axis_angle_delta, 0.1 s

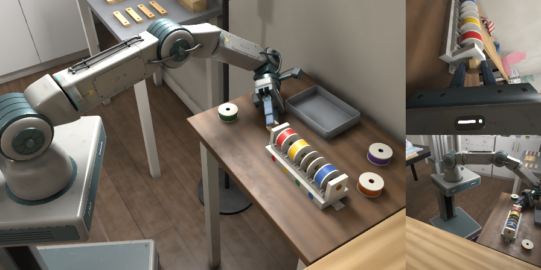R 627 143 837, -6 -97 -23, -39 -18 90, 30. Camera 439 -684 1591, 0 73 -68, 100 -5 -4

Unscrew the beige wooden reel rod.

position: -0.1 0.2 0.0; rotation: 0.42 -0.90 0.12 4.5; gripper: 4.3
